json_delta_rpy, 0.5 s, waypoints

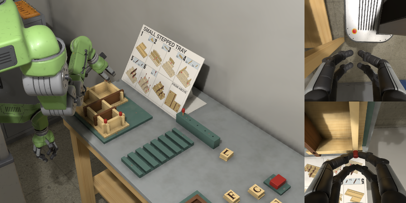R 520 256 893, 52 6 -85, -9 100 2, 6, tips 18 -10 145, 18 13 145, -18 5 145, -18 -4 145. L 134 195 631, 0 0 -100, -100 0 0, 9, tips 18 13 147, 18 -12 146, -18 -12 147, -18 13 146. Base. Camera -231 -1192 1980, 45 65 -61, 82 -57 0

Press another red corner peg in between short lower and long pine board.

{"right": {"position": {"x": 0.0, "y": -0.9, "z": -2.2}, "rotation": {"roll": -0.3, "pitch": 0.3, "yaw": 0.0}, "grip": 0.00, "thumb": {"thumb_x": -0.1, "thumb_y": 3.5, "thumb_z": -1.5}, "index": {"index_x": 0.0, "index_y": -6.4, "index_z": -1.9}, "middle": {"middle_x": 0.0, "middle_y": -6.0, "middle_z": -3.0}, "ring": {"ring_x": 0.0, "ring_y": 6.5, "ring_z": -2.5}}, "left": {"position": {"x": 0.4, "y": 0.3, "z": -0.1}, "grip": 0.08, "thumb": {"thumb_x": 0.0, "thumb_y": -0.1, "thumb_z": 0.0}, "index": {"index_x": 0.0, "index_y": -0.3, "index_z": 0.1}, "middle": {"middle_x": 0.0, "middle_y": -0.3, "middle_z": 0.1}, "ring": {"ring_x": 0.0, "ring_y": -0.4, "ring_z": 0.6}}, "base": {"forward": 0.1, "left": -0.1, "turn_left": 0.0}}
